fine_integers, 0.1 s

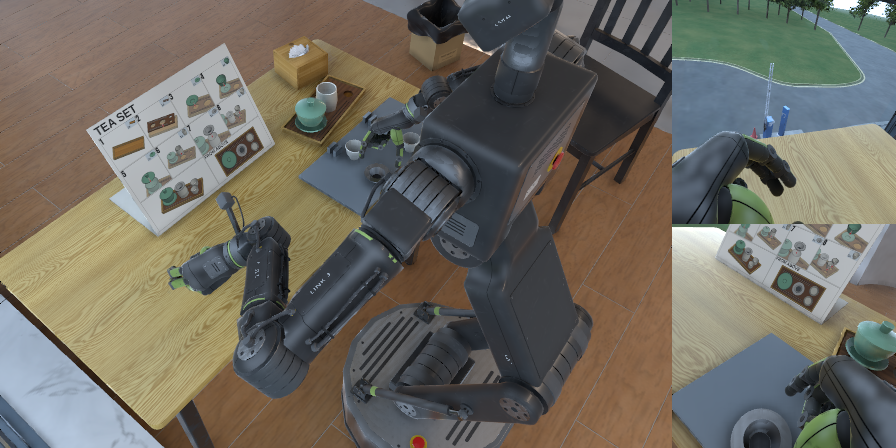R 358 -170 72, -12 35 -93, 94 34 1, 55, tips 15 -1 125, 15 95 126, 6 43 74, -10 40 66, -22 39 59. L 441 402 155, 71 -4 -70, -6 -100 0, 31, tips 15 -24 124, 24 -70 125, 6 -70 125, -10 -40 66, -21 -39 60. Base. Camera -215 751 1158, 38 -49 -78, -78 -62 1
35766,-16960,7222,-16136,-23100,-3209,5535,1517,-125,12458,1479,9473,12553,597,4347,7431,-964,4011,6638,-2164,3924,5932,44135,40216,15480,28773,-922,12053,3069,1498,-2395,12420,2357,-6961,12531,609,-6969,12497,-983,-4038,6585,-2149,-3935,5955,0,0,0

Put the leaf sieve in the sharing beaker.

35620,-16831,7144,-16000,-23137,-3245,5533,1521,-133,12459,1482,9491,12551,570,4333,7364,-1045,4007,6645,-2150,3926,5941,44147,40236,15474,28771,-917,12045,3083,1474,-2361,12412,2356,-6949,12530,663,-6961,12496,-986,-4046,6543,-2134,-3953,5966,0,1,0
